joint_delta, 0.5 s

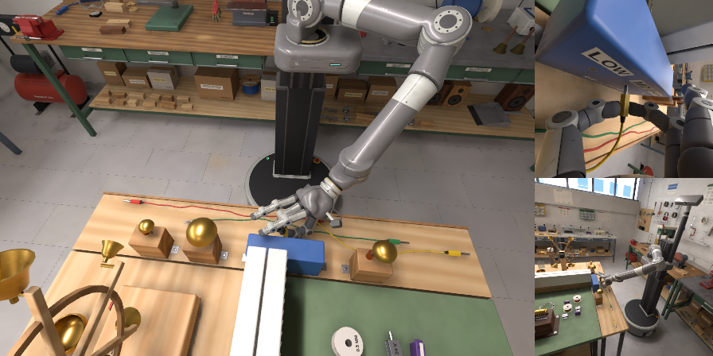R joints -62 86 -55 105 9 8 105, 669 -49 55, 51 -65 -57, 9 -61 79, 7, tips 0 -16 156, 30 101 173, 0 14 159, -30 103 173. Torso joints 908. Base. Camera 999 -61 760, -60 -6 -80, -8 100 -1

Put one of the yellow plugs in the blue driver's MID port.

R508516488465494527485493t500517491i500494503m500471480r500494502 B500500500
